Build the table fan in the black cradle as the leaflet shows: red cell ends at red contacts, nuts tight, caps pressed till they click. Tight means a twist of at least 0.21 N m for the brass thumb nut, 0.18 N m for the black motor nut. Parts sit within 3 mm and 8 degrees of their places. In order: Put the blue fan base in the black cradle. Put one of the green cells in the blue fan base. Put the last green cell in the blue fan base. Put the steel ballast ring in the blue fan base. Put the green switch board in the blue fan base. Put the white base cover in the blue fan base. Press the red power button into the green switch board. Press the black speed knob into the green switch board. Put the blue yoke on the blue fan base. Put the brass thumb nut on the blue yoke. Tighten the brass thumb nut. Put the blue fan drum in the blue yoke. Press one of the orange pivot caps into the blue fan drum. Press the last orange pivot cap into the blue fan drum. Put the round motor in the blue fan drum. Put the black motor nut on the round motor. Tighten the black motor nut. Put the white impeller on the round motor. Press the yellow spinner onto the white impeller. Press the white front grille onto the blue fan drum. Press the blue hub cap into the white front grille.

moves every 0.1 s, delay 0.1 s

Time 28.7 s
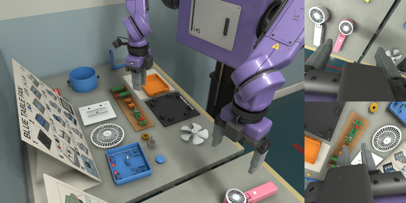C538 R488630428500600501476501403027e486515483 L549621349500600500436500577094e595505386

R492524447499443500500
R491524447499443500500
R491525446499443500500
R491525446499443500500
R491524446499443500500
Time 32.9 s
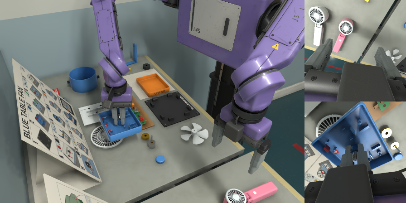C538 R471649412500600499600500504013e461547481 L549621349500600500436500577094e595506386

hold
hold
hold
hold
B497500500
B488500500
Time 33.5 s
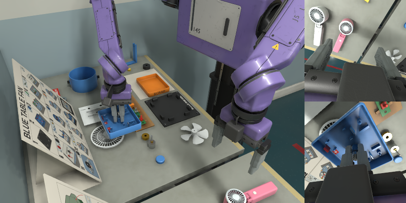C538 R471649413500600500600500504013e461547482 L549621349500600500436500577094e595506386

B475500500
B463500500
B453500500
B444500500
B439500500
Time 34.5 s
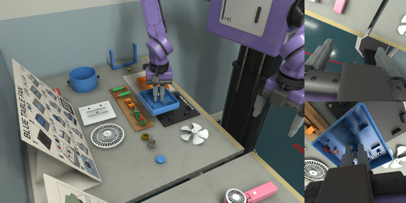C538 R510649447500600500600500504013e502547517 L589620382500600500436500577094e636506420

B467500500
B480500500
B492500500
hold
hold
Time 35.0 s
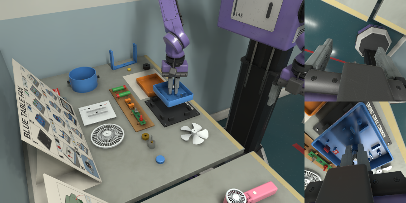C538 R520649455500600500600500504013e510547523 L599620390500600500436500577094e644505427

hold
hold
R501500501
R500509500
R498519499
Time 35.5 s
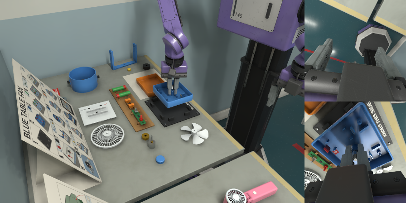C538 R520649454500600500600500504013e509547523 L598621390500600500436500577094e643505427

R498524498
R498522498
R500515499
hold
hold
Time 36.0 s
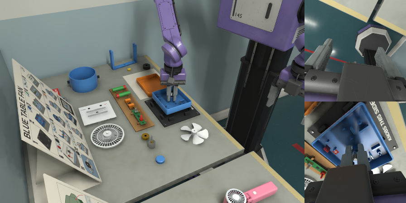C538 R519658454500600500600500504013e509552520 L598621390500600500436500577094e643505427

hold
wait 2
R499500500
R498501499
R498503499
R499505500
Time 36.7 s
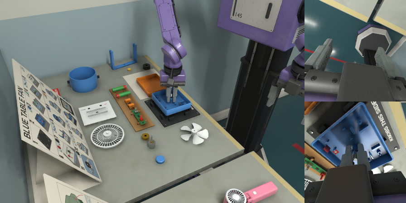C538 R519659453500600500600500504013e509553520 L598621390500600500436500577094e643506427

R500505500
R500505500
R500505500
R500506500
R500506500
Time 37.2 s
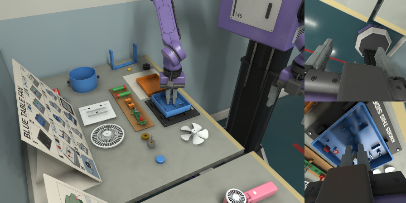C538 R519661453500600500600500504013e509554519 L598621390500600500436500577094e643506427

R500506500
R500505500
R500505501
R500505501
R500505500
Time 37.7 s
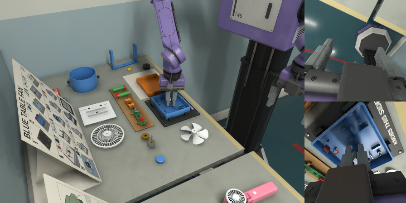C538 R518664453500600500600500504013e510556518 L598621390500600500436500577094e643506427

hold
hold
hold
R500500500500500500511
hold
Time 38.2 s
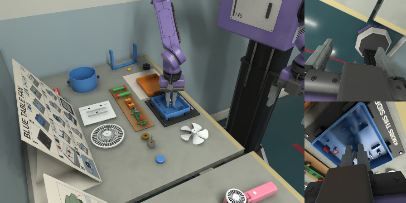C538 R518664453500600500600500504018e510556518 L598621390500600500436500577094e643506426

R500499500
hold
hold
hold
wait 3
R500486500500500500506
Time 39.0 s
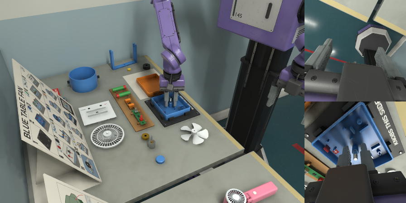C538 R518664453500600500600500504024e510556518 L598621389500600500436500577094e643506427

R500472501
R500460500
R498460502500502500500e499478514
R483473508500511500500e495486518
R466489515500522500500
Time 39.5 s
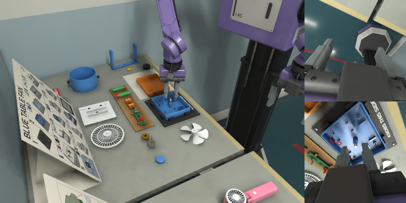C538 R517650454500600499600500501030e509548523 L598621390500600500436500577094e643506426

R452501520500531499500
R446506522500534499500
R444507523500535500500
R445507523500536500500
R445506523500536500500
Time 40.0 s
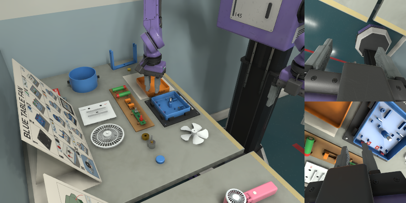C538 R495652463500600499589499454030e505549531 L598621390500600500436500577094e643505426

R445507523500536500500
R445507523501535500500
R447507523501534500500
R456505519500528501500
R467504514500521501500
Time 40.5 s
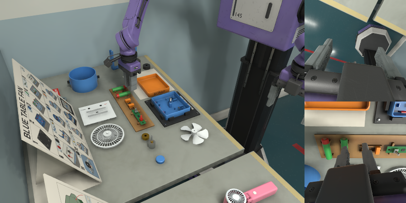C538 R473655472501600500555499417030e503553534 L598621390500600500436500577094e643505426

R481502508500513501500
hold
R497500501
hold
hold
hold
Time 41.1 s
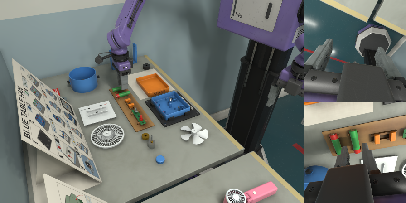C538 R468655474500600500545500411030e503554534 L598621390500600500436500577094e643505426

R500508500
R499516500500501500500
R499523500
R498524499
R500523500
R500520500
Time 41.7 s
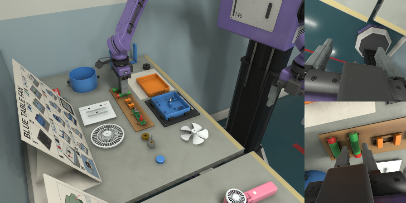C538 R467663474500600500545500410030e502560532 L598621390500600500436500577094e643505426

R500513500500500500500
hold
hold
hold
hold
R500500500500500500470
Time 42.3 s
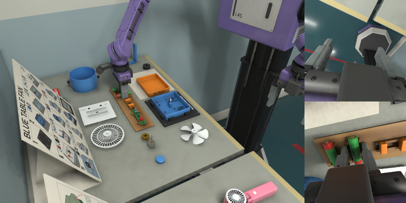C538 R467667474500600500545500410030e503562531 L598621390500600500436500577094e643505426

hold
hold
hold
R500491500
R500477500e499486508
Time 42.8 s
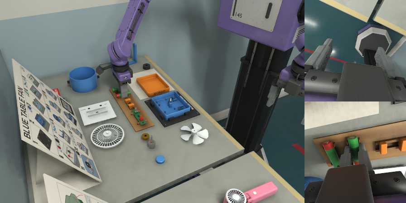C538 R467667474500600500545500410017e503562531 L598621390500600500436500577094e643505426

R509468495e501477508
R526469485e505474500
R542477476e509475491
R552483470
R557487467
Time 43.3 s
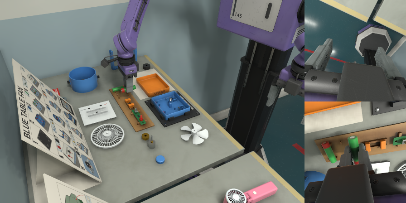C538 R478656467500600500544500410017e505552530 L598621390500600500436500577094e643506427

R558488466
R558489466500499500500
R559489466
R558490467
R557493467
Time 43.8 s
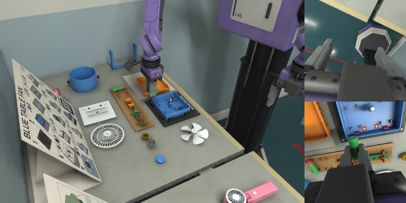C538 R503651453499600500545500411017e513544518 L598621390500600500436500577094e643506427

R550502471
R539516478
R526526485
R513529492
R505524497
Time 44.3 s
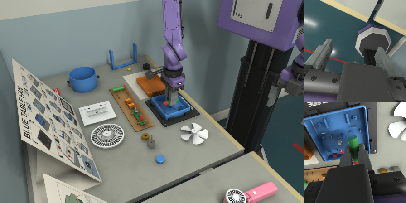C538 R519657444500600501545501411017e520548508 L598621389500600500436500577094e643506427

hold
hold
hold
hold
R500501501
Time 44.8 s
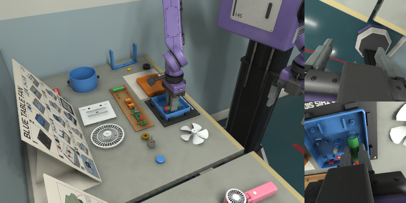C538 R519661444500600500545500411017e520550507 L598621390500600500436500577094e643506427

R500503501
R500504501
R500505501
R500505500
R500506500
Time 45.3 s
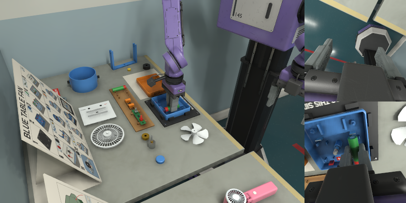C538 R519662444500600500545500411017e520551506 L598621390500600500436500577094e643506427

R500506500
R500506500
R500506500
R500506500
R500506500
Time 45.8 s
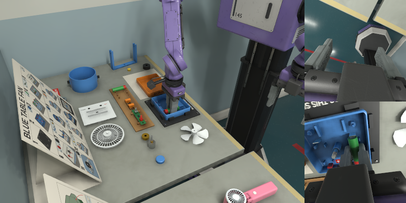C538 R519665444500600500545500411017e520553506 L598621390500600500436500577094e643506427

R500506500
hold
R500502500
hold
hold
R500501501500500500510
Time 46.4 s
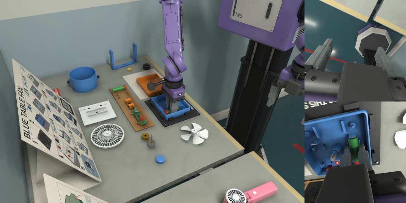C538 R519666444500600500545500411017e520554505 L598621390500600500436500577094e643506427

R500500501500500500507
hold
hold
R500499500
hold
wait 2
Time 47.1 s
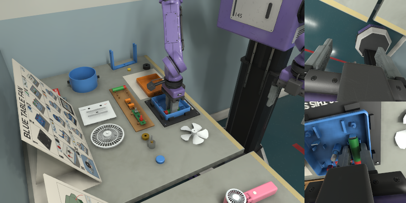C538 R519666444500600500545500411024e520554505 L598621390500600500436500577094e643506427

hold
R500483500e497491506
R500466500
R500453500
R498453503
R483468513
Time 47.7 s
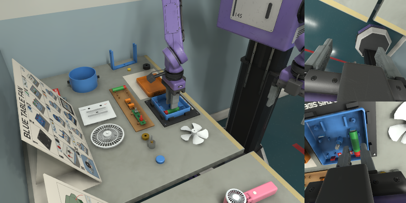C538 R519653444500600500545500411024e520545510 L598621390500600500436500577094e643506427

R466486524
R454500534
R449505537
R448506538
R448506538
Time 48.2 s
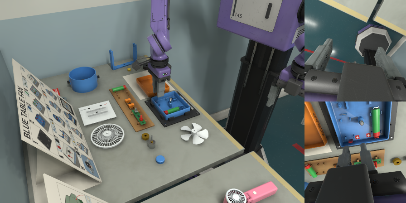C538 R501651457500600500545500411024e512543522 L598621390500600500436500577094e644506427

R449506538
R449506539
R449506539
R448506539
R449506538e487516529
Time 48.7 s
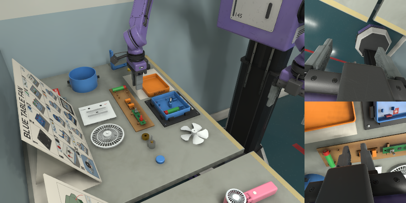C538 R479653473500600500545500411024e504548534 L598621390500600500436500577094e644506427

R450506536
R458505531
R468504524500499501500
R481502514
hold
